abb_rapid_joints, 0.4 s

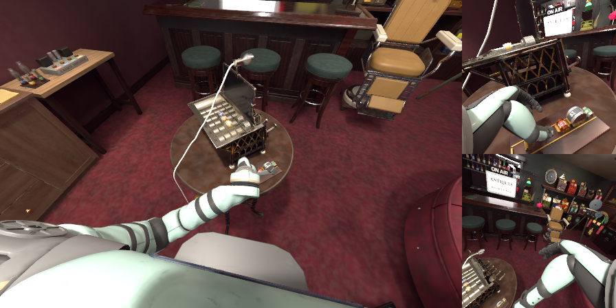R joints 153 74 -81 99 -115 128 -122, 305 -152 667, 27 40 -87, 82 -57 0, 81, tips 13 -10 103, 18 89 104, 3 90 105. L joints 16 5 -48 113 10 -109 136, 406 -6 70, 37 -43 -82, -76 -65 0, 19, tips 12 -17 105, 13 -61 106, 5 -36 63. Torso joints 413. Base. Head 11 52. Camera 68 13 588, 60 12 -79, 19 -98 0
T_ROB_R: MoveAbsJ [153.2,73.7,-81.3,99.1,-115.3,128.3,-121.8], vmax, fine, tool0;
T_ROB_R: g_MoveTo 80.6;
T_ROB_R: Set_thumb [12.6,-10.3,103.3];
T_ROB_R: Set_index [17.8,89.0,104.3];
T_ROB_R: Set_middle [3.4,89.6,105.3];
T_ROB_L: MoveAbsJ [16.3,5.1,-47.8,112.5,9.9,-109.0,136.1], vmax, fine, tool0;
T_ROB_L: g_MoveTo 19.0;
T_ROB_L: Set_thumb [12.3,-17.2,104.5];
T_ROB_L: Set_index [13.0,-61.2,105.6];
T_ROB_L: Set_middle [5.1,-36.4,62.5];
Set_torso [412.9];
Set_base [0.0,0.0,0.0];
Set_head [11.0,52.1];

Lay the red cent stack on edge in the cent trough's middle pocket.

T_ROB_L: MoveAbsJ [17.9,4.7,-49.0,107.5,8.3,-105.8,138.0], vmax, fine, tool0;
T_ROB_L: g_MoveTo 19.1;
T_ROB_L: Set_thumb [12.5,-17.7,104.6];
T_ROB_L: Set_index [13.0,-61.3,105.6];
T_ROB_L: Set_middle [4.7,-36.2,62.3];
Set_base [0.1,0.0,0.0];
